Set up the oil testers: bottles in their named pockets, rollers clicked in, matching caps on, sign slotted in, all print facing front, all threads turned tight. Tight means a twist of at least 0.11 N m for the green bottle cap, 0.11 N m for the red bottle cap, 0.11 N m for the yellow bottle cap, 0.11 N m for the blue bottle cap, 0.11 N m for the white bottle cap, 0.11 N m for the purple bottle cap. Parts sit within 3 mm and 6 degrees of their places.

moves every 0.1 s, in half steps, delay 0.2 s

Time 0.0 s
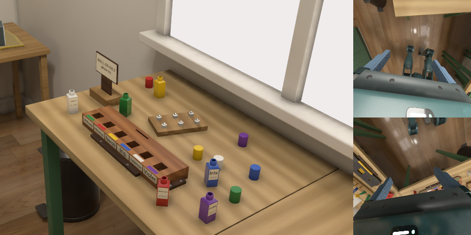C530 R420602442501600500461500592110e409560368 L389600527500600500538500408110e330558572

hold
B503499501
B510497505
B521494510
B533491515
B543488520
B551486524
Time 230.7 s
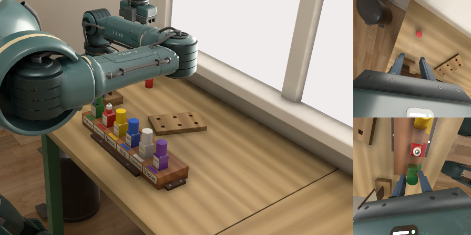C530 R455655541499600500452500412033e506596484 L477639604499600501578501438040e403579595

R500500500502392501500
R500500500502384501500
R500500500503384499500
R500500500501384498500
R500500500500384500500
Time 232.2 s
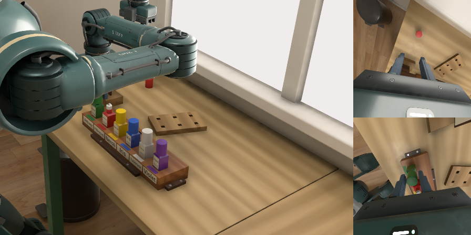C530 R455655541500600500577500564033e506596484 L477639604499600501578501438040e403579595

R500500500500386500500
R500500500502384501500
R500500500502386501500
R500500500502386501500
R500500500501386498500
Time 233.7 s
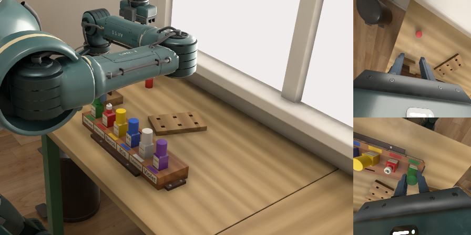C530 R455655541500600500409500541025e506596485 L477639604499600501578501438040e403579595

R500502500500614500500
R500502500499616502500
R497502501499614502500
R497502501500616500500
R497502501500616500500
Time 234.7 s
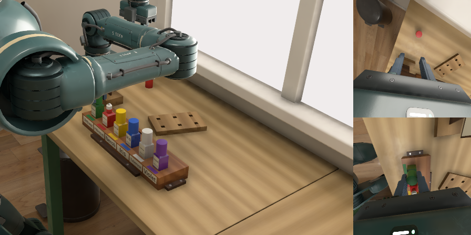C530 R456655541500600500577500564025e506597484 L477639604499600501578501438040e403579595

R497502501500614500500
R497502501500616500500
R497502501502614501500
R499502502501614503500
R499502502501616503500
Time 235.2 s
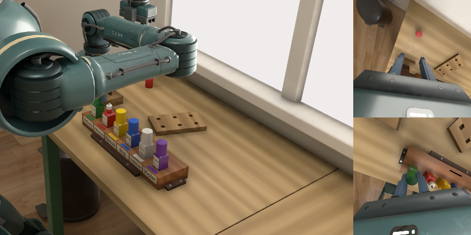C530 R455655541501600500595499468025e506596485 L477638604499600501578501438040e403579595

R499502502500614500500
R499502502500616500500
R499502502500616500500
R499502502500616500500
R499502502500608500510
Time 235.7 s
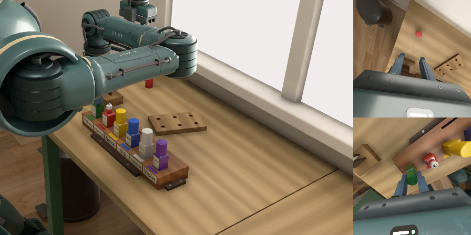C530 R455655541500600500523500403025e506596485 L477638604499600501578501438040e403579595

R499502502502570501508
R500500500502528501500
hold
hold
hold
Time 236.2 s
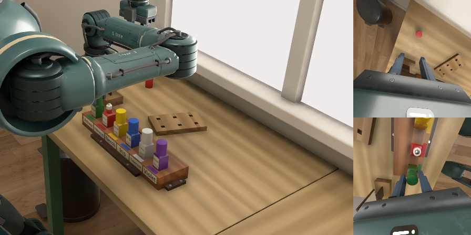C530 R455656541500600500452500412033e506596484 L477639604499600501578501438040e403579595

R500500500500454500500
R500498500500408500500
R500498500500386500500
R500498500502384501500
R500500500502386501500
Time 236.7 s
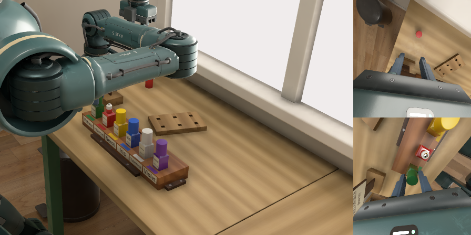C530 R455655541500600500492500400033e506596484 L477639604499600501578501438040e403579595

R500500500502386501500
R500500500500384500500
R500500500501384498500
R500500500503386499500
R500500500502384501500
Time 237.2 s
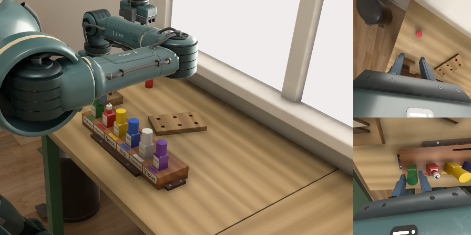C530 R455655541499600500581500441033e506596484 L477639604499600501578501438040e403579595

R500500500500386500500
R500500500500384500500
R500500500502384501500
R500500500502386501500
R500500500500384500500
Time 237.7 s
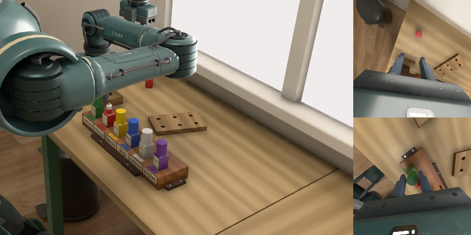C530 R455655541500600500592500539033e506596484 L477639604499600501578501438040e403579595

R500500500500384500500
R500500500502384501500
R500500500502384501500
R500500500500384500500
R500500500500384500500
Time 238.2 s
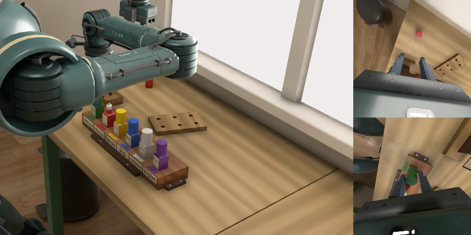C530 R455655541499600500514500599033e506596484 L477639604499600501578501438040e403579595

R500500500502384501500
R500500500502384501500
R500500500500386500500
R500500500500386500500
R500500500502384501500
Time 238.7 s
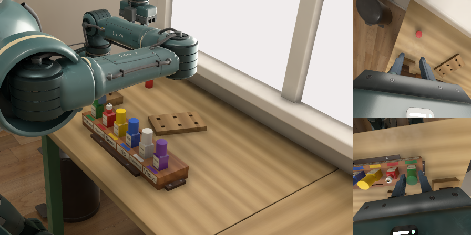C530 R455655541499600500422499563033e506597484 L477639604499600501578501438040e403579595

R500500500502392501467
R500500500501430498500
hold
R500500500500496500500
R500500500500508500500
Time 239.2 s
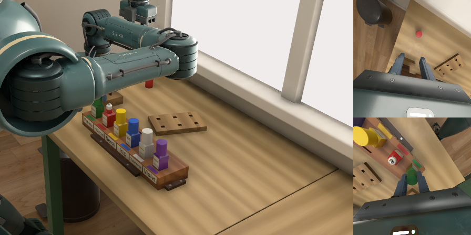C530 R455655541500600500401500485025e506597484 L477639604499600501578501438040e403579595

R500500500500546500500
R500500500500588500500
R500500500500612500500
R498500499499614502500
R498500499499614502500
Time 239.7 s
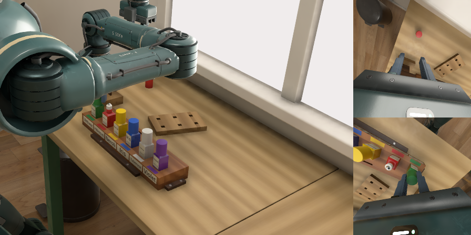C530 R455655541500600500403500526025e506596484 L477639604499600501578501438040e403579595

R498500499499616502500
R498500499497616501500
R498500499497616501500
R498500499497616501500
R498500499500616500500
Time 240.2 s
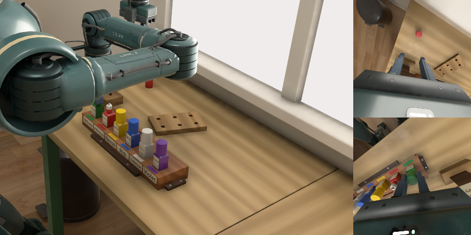C530 R455655541500600500472500596025e506597484 L477639604499600501578501438040e403579595

R498502499500616500500
R498502499499616502500
R500500500499616502500e499496502
R498500499499614502500
R497500501499616502500
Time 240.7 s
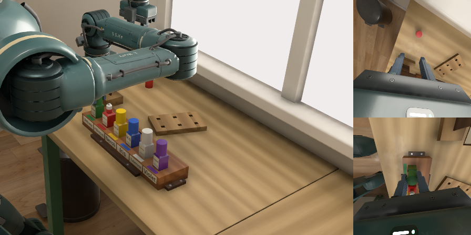C530 R455655541500600501568499573025e506597484 L477639604499600501578501438040e403579595

R498500499499616502500
R498500499499616502500
R498502499499616502500
R499502502499616502500
R499502502499616502500
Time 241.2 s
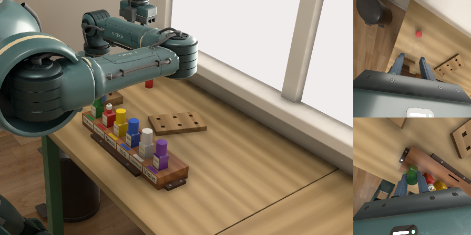C530 R455656541500600501598500479025e506596484 L477639604499600501578501438040e403579595

R497502501499614502500
R497502501499616502500
R497500501499618502500
R499500502500620500500
R502502501500620500500
